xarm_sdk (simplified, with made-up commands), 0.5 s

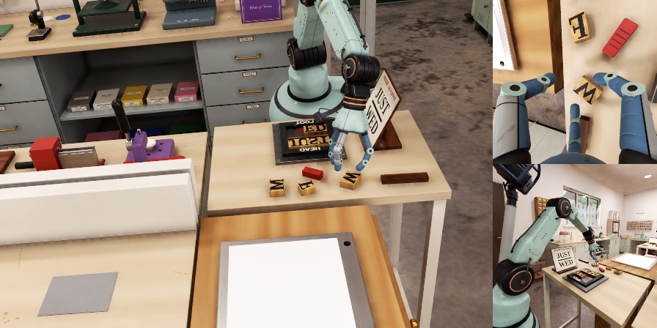R 574 168 74, 38 -14 -91, -86 32 -40, 65, tips 0 -41 147, 35 20 146, -35 20 147. Base. Camera 1793 238 904, -80 -22 -55, -20 97 -10
arm.set_servo_cartesian([574.3, 167.5, 73.9, -156.2, -0.2, -110.4])
arm.set_gripper_position(389)
arm.move_thumb(0.0, -40.5, 146.6)
arm.move_index(35.2, 20.3, 146.5)
arm.move_middle(-34.9, 20.2, 146.6)
base.move(0.0, 0.0, 0.0)

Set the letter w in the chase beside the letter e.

arm.set_servo_cartesian([574.7, 176.3, 54.9, -155.6, 0.0, -109.9])
arm.set_gripper_position(388)
arm.move_thumb(0.0, -40.6, 146.6)
arm.move_index(35.3, 20.5, 146.4)
arm.move_middle(-34.6, 19.9, 146.6)
base.move(-0.2, 0.0, 0.0)
